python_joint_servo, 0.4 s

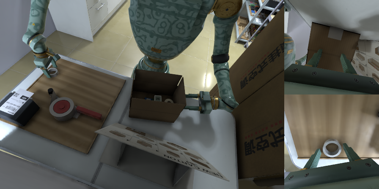R joints 82 75 -113 81 -104 58 -111, 399 -541 31, 0 0 -100, 98 21 0, 72. L joints 0 23 12 91 137 -109 -58, 373 229 92, 17 -96 -21, 99 17 -1, 60. Torso joints 288. Base. Camera 846 52 723, -57 -6 -82, -28 95 12
right.servo_j([1.433, 1.316, -1.976, 1.422, -1.814, 1.010, -1.936])
right.gripper.move(0.072)
left.servo_j([-0.004, 0.395, 0.203, 1.596, 2.393, -1.901, -1.017])
left.gripper.move(0.060)
torso.move(0.288)
base.move(0.000, 0.000, 0.000)

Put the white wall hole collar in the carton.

right.servo_j([1.416, 1.302, -1.974, 1.402, -1.798, 0.995, -1.941])
right.gripper.move(0.066)
